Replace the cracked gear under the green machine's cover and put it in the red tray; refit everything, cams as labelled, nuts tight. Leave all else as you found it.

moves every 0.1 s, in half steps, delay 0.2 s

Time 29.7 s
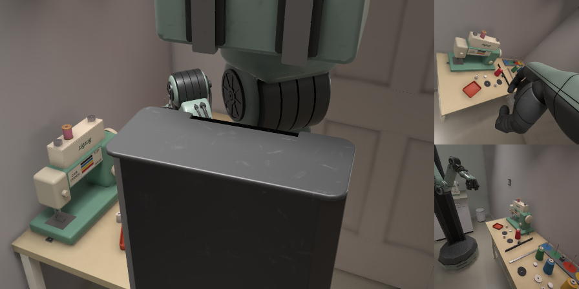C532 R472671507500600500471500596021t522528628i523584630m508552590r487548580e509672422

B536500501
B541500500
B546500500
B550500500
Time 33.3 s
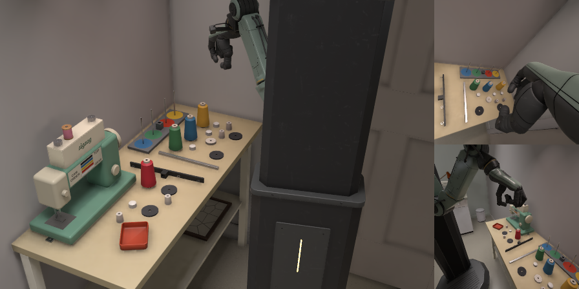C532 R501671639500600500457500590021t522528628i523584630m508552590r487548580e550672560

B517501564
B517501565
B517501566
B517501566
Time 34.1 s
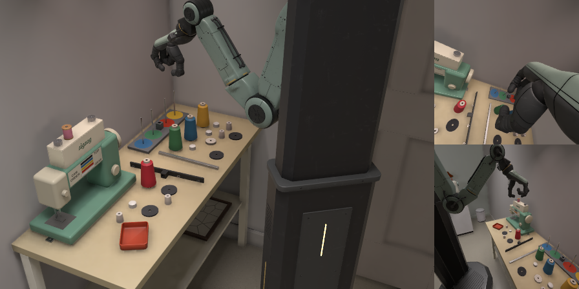C532 R459671621500600500426500567021t522528628i523584630m508552590r487548580e534672567

B513501550
B512500545
B510500538
B508500532
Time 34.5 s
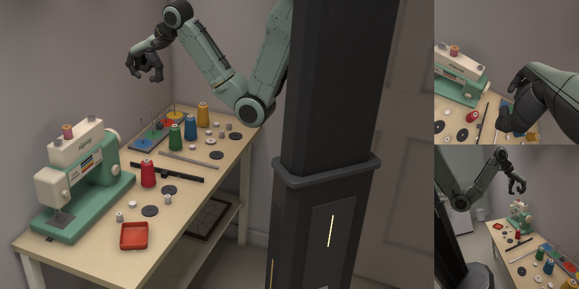C532 R443671609500600500415500553021t522528628i523584630m508552590r487548580e527672568

B506500524
B504500516
R502498501 B502500508
hold
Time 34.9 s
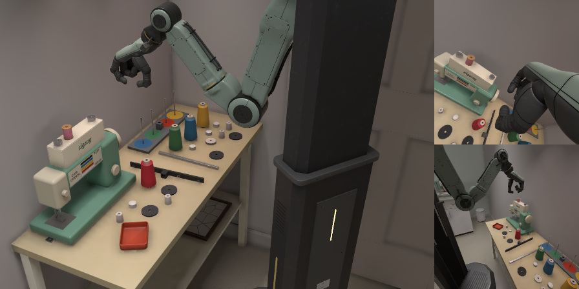C532 R435671600500600500410500544021t522528628i523584630m508552590r487548580e522672568

hold
hold
hold
R466514510500506500500
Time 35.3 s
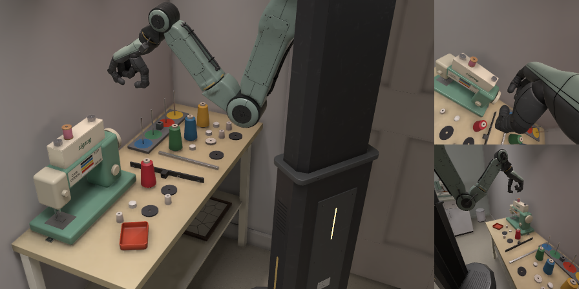C532 R434671599500600500410500543021t522528628i523584630m508552590r487548580e522672568

R433528520498510501500
R419534522498510501500
R418536520500512500500
R422536517500512500500
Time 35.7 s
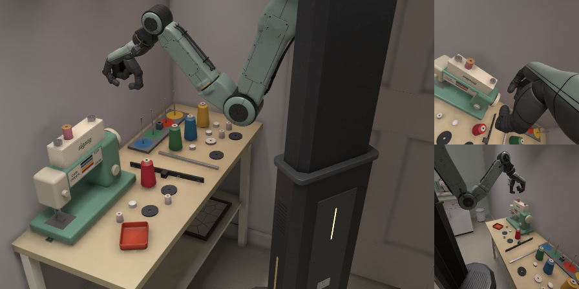C532 R427674601500600500411500546021t522528628i523584630m508552590r487548580e518671569

R423536515502512501500
R422538513503510503500
R426536510503508503500
R454522506501506502500
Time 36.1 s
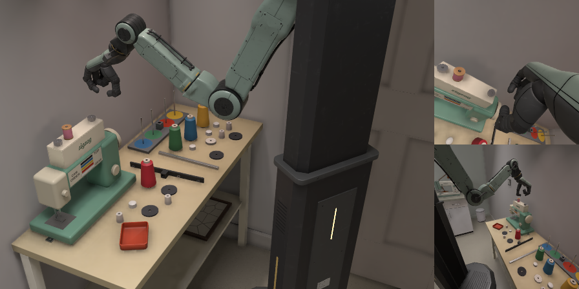C532 R409682605501600499416502554021t522528628i523584630m508552590r487548580e507667571

hold
hold
hold
hold
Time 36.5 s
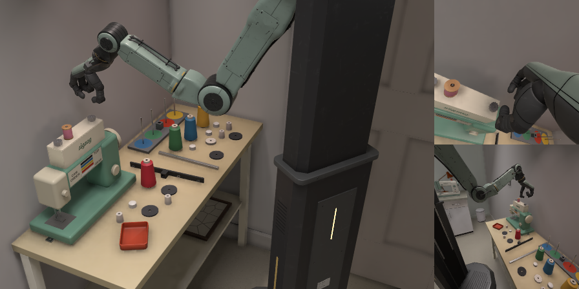C532 R398687606501600499418501558021t522528628i523584630m508552590r487548580e501664572

R498512501500522500500
R498522501502544499500
R501524498502552499500
R501522498501552502500
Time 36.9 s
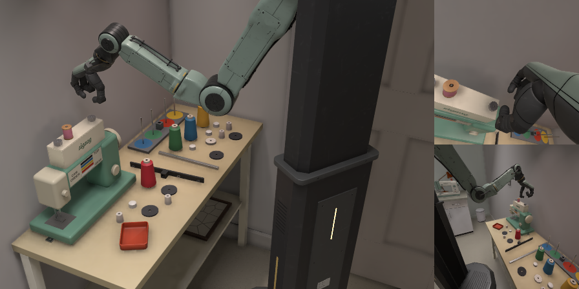C532 R399688607500600499422500563021t522528628i523584630m508552590r487548580e501665571

R502522499501552502500
R502524499502552499500
R502524499501552498500
R499522498500548500500
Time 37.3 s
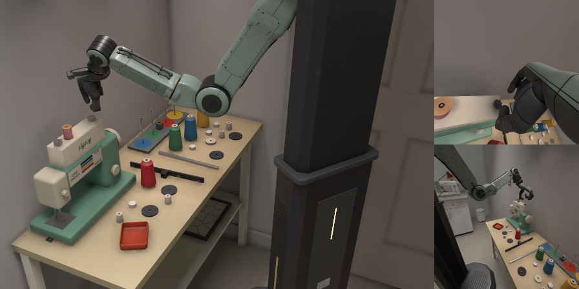C532 R399693606499600500453500588021t522528628i523584630m508552590r487548580e498663567

R500512500500528500500
hold
R502500499
R502500499500500500500
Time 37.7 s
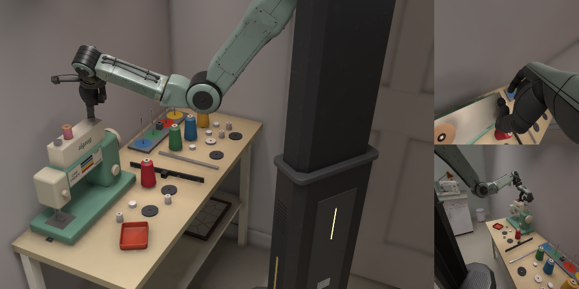C532 R399698606500600500484500599021t522528628i523584630m508552590r487548580e492660566

hold
R500502500
R499512498
R499520498
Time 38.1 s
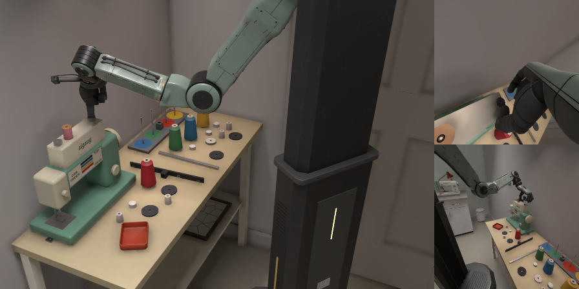C532 R399698606500600500485500599021t522528628i523584630m508552590r487548580e492660566

R500524500
R501526502
R502526499
R500520500
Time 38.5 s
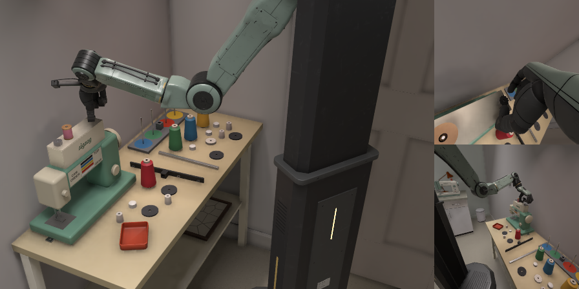C532 R399702606500600500485500599021t522528628i523584630m508552590r487548580e492660566

R500518500
R500514500
R502514499
Rt500500501i499501502
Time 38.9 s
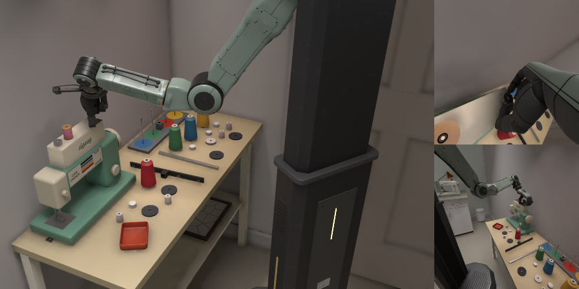C532 R399706606500600500485500599021t522528628i523584629m508552590r487548580e493660566

hold
Ri499502502
R500512500i499502502
R500504500
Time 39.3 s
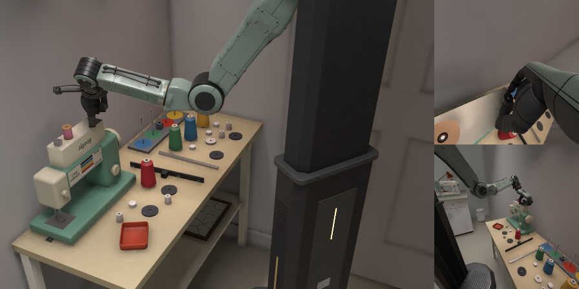C532 R399706606499600501485499599020t522529628i523584629m508552590r487548580e493661566

R499496498499502498500t501501501i500500502
R500496500t500505500i500496501
Rt500508500i501492500
Rt500511500i502490500
Rt501502498i501496498m500500499r500500499
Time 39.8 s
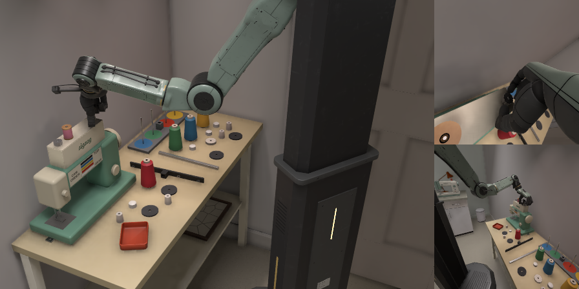C532 R399705606500600501485499599019t523530629i523583631m508552590r487548580e493660566

Rt501511494i502490494m500500497r500500497
Rt502520489i503481488m500500496r500500496
Rt502523489i504480488m500500496
R498496501500496500500t503525488i505478488m500500496r500500496
